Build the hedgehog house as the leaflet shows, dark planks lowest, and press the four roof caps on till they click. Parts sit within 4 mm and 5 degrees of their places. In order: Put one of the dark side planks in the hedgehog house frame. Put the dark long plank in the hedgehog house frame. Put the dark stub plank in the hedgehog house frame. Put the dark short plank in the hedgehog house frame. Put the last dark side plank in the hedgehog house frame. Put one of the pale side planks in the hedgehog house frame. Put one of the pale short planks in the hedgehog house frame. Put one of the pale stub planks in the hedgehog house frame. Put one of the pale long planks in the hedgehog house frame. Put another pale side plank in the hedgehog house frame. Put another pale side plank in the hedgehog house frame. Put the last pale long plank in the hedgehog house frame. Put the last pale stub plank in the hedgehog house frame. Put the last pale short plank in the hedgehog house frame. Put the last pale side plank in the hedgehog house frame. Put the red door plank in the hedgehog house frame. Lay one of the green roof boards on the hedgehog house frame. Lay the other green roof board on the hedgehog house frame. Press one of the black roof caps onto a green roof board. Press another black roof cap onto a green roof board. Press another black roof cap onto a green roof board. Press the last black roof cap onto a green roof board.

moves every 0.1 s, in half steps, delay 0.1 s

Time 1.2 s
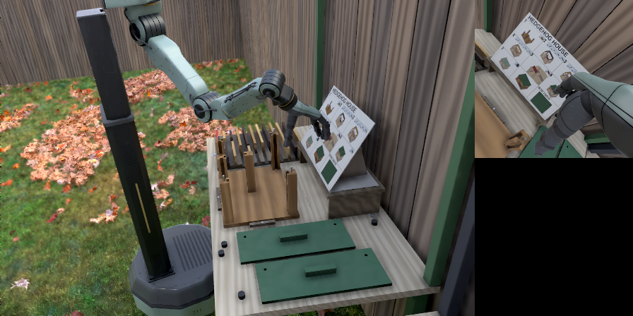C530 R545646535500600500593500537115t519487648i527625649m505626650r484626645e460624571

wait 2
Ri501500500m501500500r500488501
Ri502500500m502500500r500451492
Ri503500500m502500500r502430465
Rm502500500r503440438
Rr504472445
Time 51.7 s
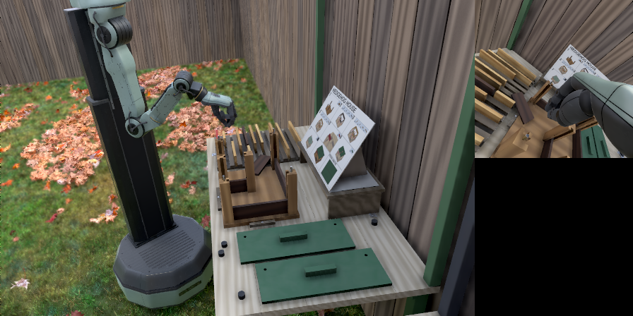C530 R473657607515599500598485512000t519551648i531560650m508561649r487548576e371658623

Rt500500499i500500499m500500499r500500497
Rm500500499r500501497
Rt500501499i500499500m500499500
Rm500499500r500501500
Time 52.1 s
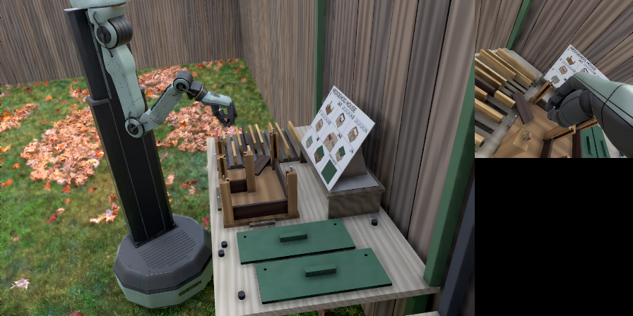C530 R473657607515599499598485512000t519550648i531562649m508562649r487549572e371658623

Rt500502500
R510504503500506502500t500499500i500502500m500502500
R529514508499516504500t500483502i502515502m501517502r500499503
R545522510499524506500t500466502i503532502m501532502r500499506
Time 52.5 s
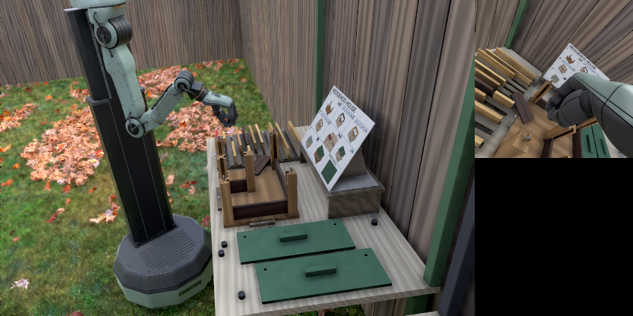C530 R475659608514599499599486506001t519546648i532565651m508566650r487549573e373658623

R551526513499530506500t500462500i500533500m500533500r500499506
R553526513499532506500i498521499m499523499r500500504
R551526513499530506500i497515498m500514499r500500502
R551526513501530506500m500508499
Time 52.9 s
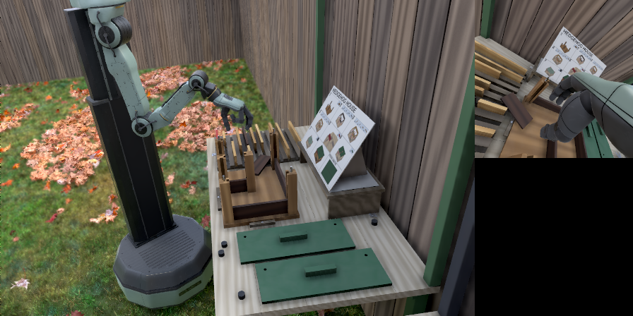C530 R487665611507600496598492483071t519509649i531599651m508601651r487549579e381657623

R553526513501530504500
R549530511501528504500
R541538510501524504500
R529546508499518504500
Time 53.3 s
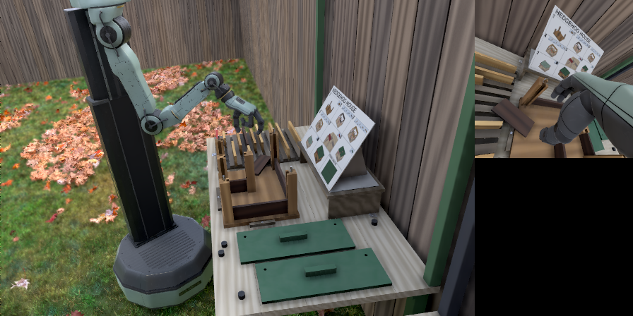C530 R497672613502600496592497462077t519508648i531604650m508605650r487549580e390656624

R518552504500510502500
R508556501500504500500
R500558500500502498500
R498560500
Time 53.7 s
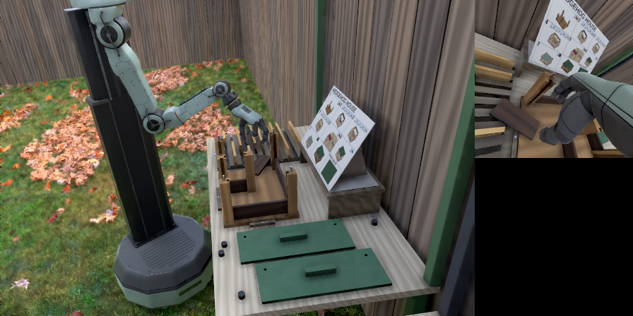C530 R500685614500600496590498457078t519508648i531604650m508605650r487549580e389656625

R500560500
R500558500
R498558500
R498558500
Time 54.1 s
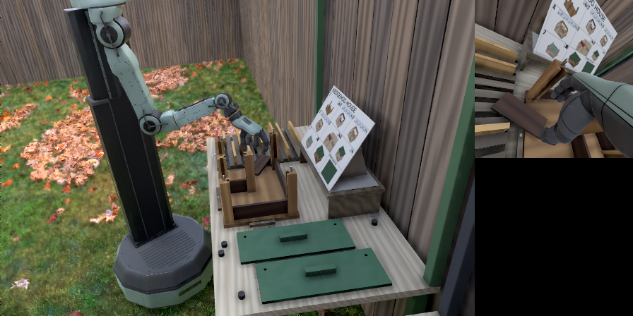C530 R500698614501600496590498457078t519508648i531604650m508605650r487549580e385657625

R500556500
R500554500
R500548500
R500534500
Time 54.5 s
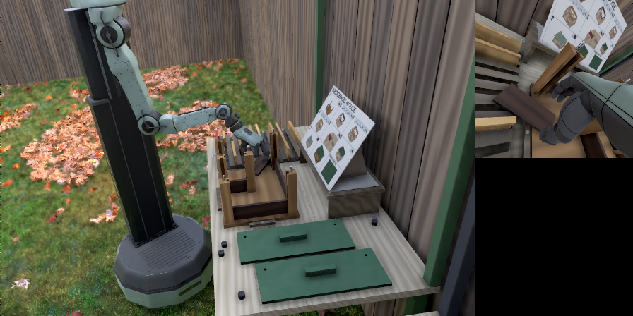C530 R500709614501600496590498457078t519508648i531604650m508605650r487549580e384657625

R498514500
R498502500
hold
hold
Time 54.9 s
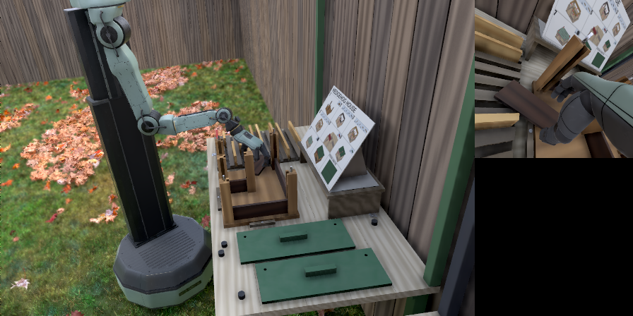C530 R500712614501600496590497457078t519508648i531604650m508605650r487549580e384657625

R502510500
R504522501502500502500
R502528500
R500528500
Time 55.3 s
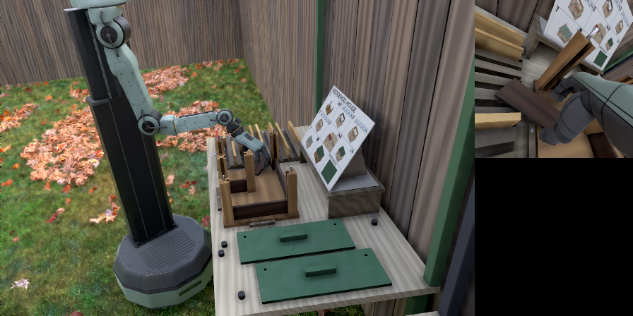C530 R500716614500600497590499457078t519508648i531604650m508605650r487549580e385657625

R500524500
R500516500
hold
hold
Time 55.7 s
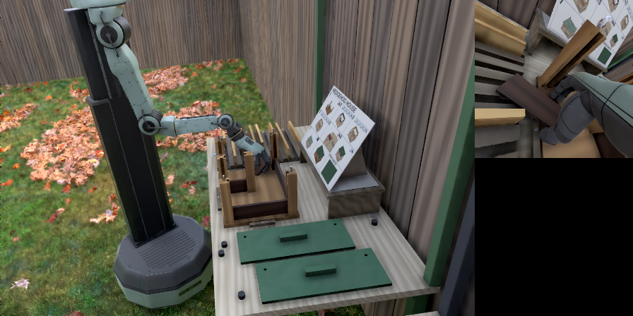C530 R500720614500600497590499457078t519508648i531604650m508605650r487549580e385657625

hold
R500502500t500506500i500497500m500497500
R500504500t500507500i500496500m500495500
Rt500507500i500496500m500495500
Rt500505500i500495500m500495500
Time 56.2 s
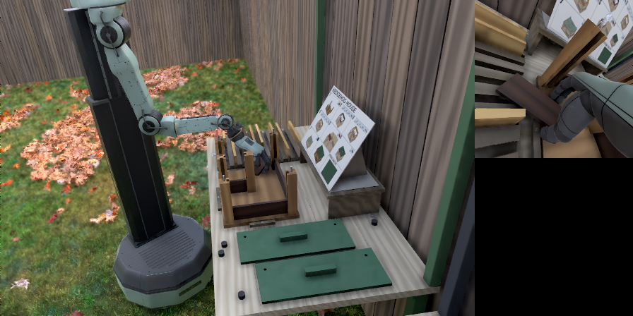C530 R500720614500600497590499457070t519512648i530601650m508601650r487549580e385657625

Rt500504500i500495500m500495500
Rt500504500i500495500m500495500
Rt500504500i500495500m500495500
Rt500504500i500495500m500495500
